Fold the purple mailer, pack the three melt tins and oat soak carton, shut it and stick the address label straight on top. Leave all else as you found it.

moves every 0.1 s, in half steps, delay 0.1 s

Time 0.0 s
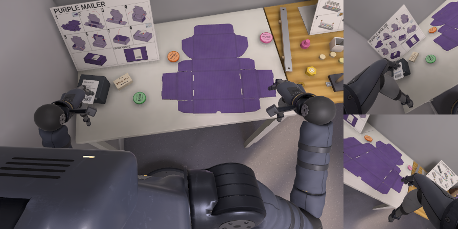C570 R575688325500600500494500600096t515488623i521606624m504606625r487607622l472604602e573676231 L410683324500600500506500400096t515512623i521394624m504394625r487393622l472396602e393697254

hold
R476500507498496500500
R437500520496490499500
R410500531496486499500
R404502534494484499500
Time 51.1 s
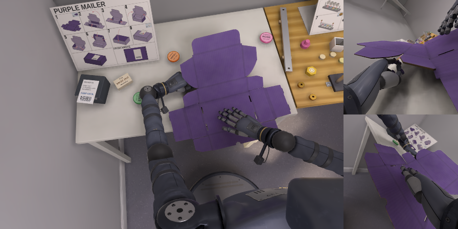C570 R545738317483597517431476568029t555604574i527643597m504653602r483644598l460624584e641705259 L504740371558578524432563461000t533422595i529390621m505459564r490462559l478463555e474694281

R448512524505520503500
R475532511504510501500
R493546503
R500548500
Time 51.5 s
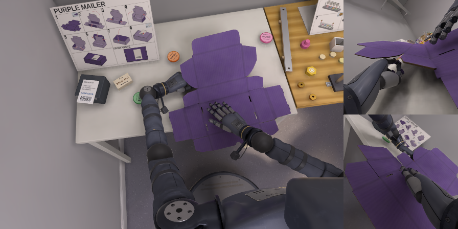C570 R536743321484596521441473576029t555604574i527643597m504653602r483644598l460624584e630710256 L504740371558577524433563461000t533422595i529390621m505459564r490462559l478463555e474694281

R500546500
R500546498m500499502
R500534498m500499502
R502526498m501499502
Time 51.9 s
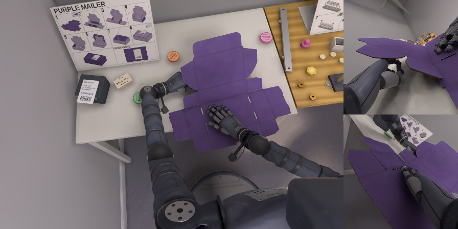C570 R536750322482596523441471575032t555604574i527645595m504656598r482646595l460624584e630710253 L504740371558577524433563461000t533422595i529390621m505459564r490462559l478463555e474694281

Rm501497505r500498503
Rm501496506r500497504
R502516498r500496505
Ri501496506m501494507r500495506
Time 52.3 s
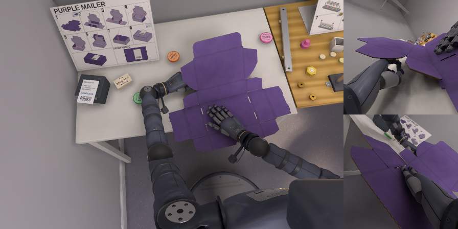C570 R536751321481595525442468575034t555604574i526647592m504658596r482649593l460624584e629710252 L504740371558578524432563461000t533422595i529390621m505459564r490462559l478463555e474694281

Ri501495506m501494508r500494507
Ri501494507m501493508 L499502504
Rm501493509r501493508
Ri501493508m501492509
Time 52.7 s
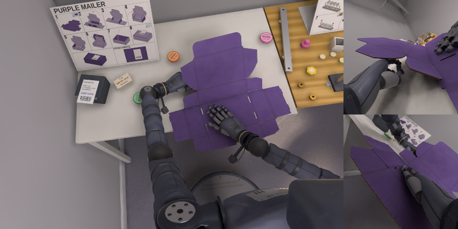C570 R536751322481595526442468575033t555604574i527646593m504657597r482647594l460624584e629710252 L504740371558578524432563461000t533422595i529390621m505459564r490462559l478463555e474694282

Ri501493508r501493508
Ri501492509m502492509r501493508
Rm502490510r501492509 L500498498498502498500
Ri501492509m502489511 L504482491496512489500
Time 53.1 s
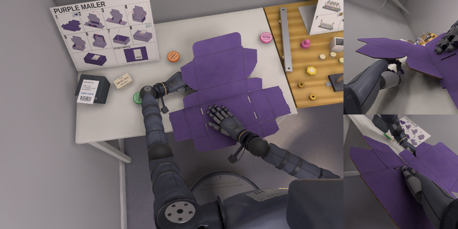C570 R536751322480595526442467575032t555604574i527645595m504656599r482646596l460624584e629710252 L504740371558578524432563461000t533422595i529390621m505459564r490462559l478463555e474694281

Rm501489511 L505464483492522480500
L507456475487528481500
L510458469486530489500
Rm501490511 L509460463485528503500
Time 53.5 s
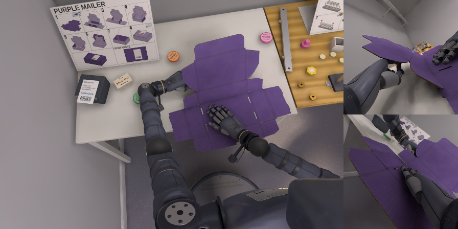C570 R535750322480594526442467575030t555604574i527644597m504654600r482645597l460624584e629711252 L506732366570571508434568468000t533422595i529390621m505459564r490462559l478463555e473688287

Rm501489511 L509460457489524514500
Ri500493507 L509466447496518520500
Rm501489511r500493507 L510472441504514521500
L511484433506510520500t500499499
